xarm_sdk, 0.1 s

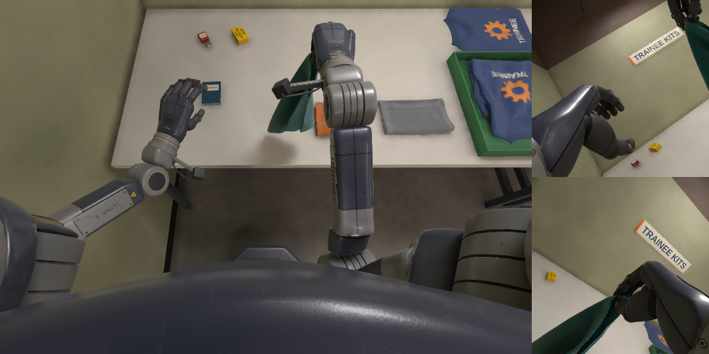R 548 -110 417, 58 0 -82, 82 1 58, 0, tips 16 44 123, 19 58 126, 4 57 125, -12 51 122, -27 53 109. L 507 164 307, 80 -29 -53, -50 18 -85, 50, tips 15 -14 124, 21 -79 125, 4 -79 125, -13 -79 122, -28 -82 110. Base. Head 0 69. Camera 89 1 854, 36 0 -93, 0 -100 0
right.set_servo_cartesian([548.3, -110.3, 416.7, 144.7, 0.1, 90.4])
right.set_gripper_position(0)
right.move_thumb(15.7, 44.2, 122.6)
right.move_index(19.3, 58.0, 125.9)
right.move_middle(4.0, 56.6, 124.8)
right.move_ring(-12.4, 51.0, 121.8)
right.move_little(-27.4, 53.1, 109.4)
left.set_servo_cartesian([507.3, 164.0, 307.4, -121.8, -0.1, -109.8])
left.set_gripper_position(441)
left.move_thumb(14.7, -14.4, 124.5)
left.move_index(20.9, -79.3, 125.1)
left.move_middle(3.6, -79.1, 125.3)
left.move_ring(-12.8, -79.3, 121.9)
left.move_little(-28.0, -81.9, 109.6)
base.move(0.0, 0.0, 0.0)
head.move(-0.1, 68.7)

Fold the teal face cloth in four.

right.set_servo_cartesian([548.2, -110.2, 416.8, 144.7, 0.1, 90.4])
right.move_thumb(18.0, 66.6, 111.7)
right.move_index(19.5, 40.5, 118.9)
right.move_middle(4.1, 49.9, 121.6)
right.move_ring(-12.4, 51.9, 121.8)
right.move_little(-27.0, 53.8, 109.4)
left.set_servo_cartesian([507.4, 163.8, 307.7, -121.8, -0.1, -109.8])
left.set_gripper_position(444)
left.move_thumb(14.9, -14.7, 124.5)
left.move_index(20.9, -79.5, 125.1)
left.move_middle(3.7, -79.2, 125.3)
left.move_ring(-12.8, -78.7, 121.9)
left.move_little(-28.0, -82.1, 109.6)
base.move(0.0, -0.1, 0.0)
